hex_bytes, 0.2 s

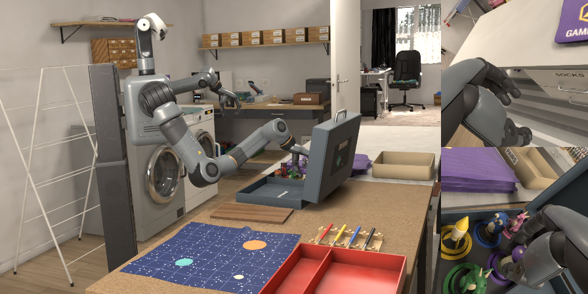R 302 499 1885, 5 100 1, 99 -6 13, 13, tips 17 32 123, 25 60 125, 6 63 125, -14 43 56. L 31 313 2398, 0 100 2, -94 1 -33, 44, tips 17 -16 123, 26 -77 124, 6 -77 124, -13 -41 66. Base. Camera 546, -1 19 98, 100 5 0

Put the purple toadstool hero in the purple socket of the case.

7FD80B833800800800FFF80080080080080080080080080080080080080080080080080080089F800800800800800800800800800800800800800800800
